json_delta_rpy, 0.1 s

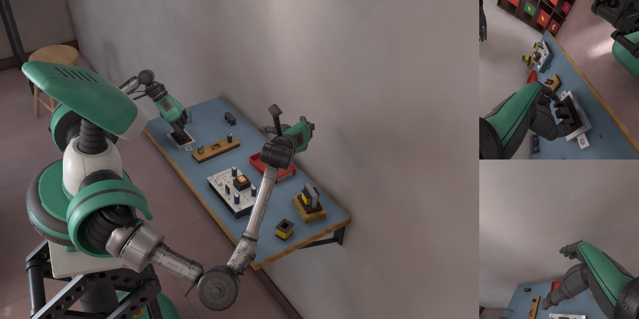R 558 -89 336, -2 92 -39, 100 1 -3, 96, tips 15 -12 123, 21 106 124, 4 106 125, -13 107 122, -28 104 102. L 368 370 44, 33 7 -94, -21 98 0, 32, tips 15 -15 124, 15 -79 125, 6 -45 63, -10 -43 56, -22 -42 51. Base. Camera 52 -1153 1205, 26 72 -64, 94 -35 -1

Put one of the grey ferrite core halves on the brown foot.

{"left": {"position": {"x": 0.1, "y": 0.6, "z": -2.4}, "grip": 0.17}}
